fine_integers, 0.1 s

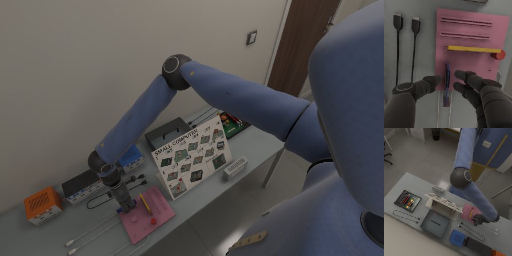R 671 185 69, -7 0 -100, -99 8 7, 26, tips 0 -25 176, 15 23 178, -15 23 178. Base. Camera 135 196 1065, 52 -42 -74, -65 -76 -3
67098,18452,6887,20980,-22732,-777,2577,0,-2493,17630,1517,2345,17766,-1517,2322,17797,0,0,0

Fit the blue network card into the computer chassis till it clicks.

67090,18465,6905,20961,-22718,-743,2502,0,-2357,17635,1517,2212,17771,-1517,2138,17801,-2,-2,2
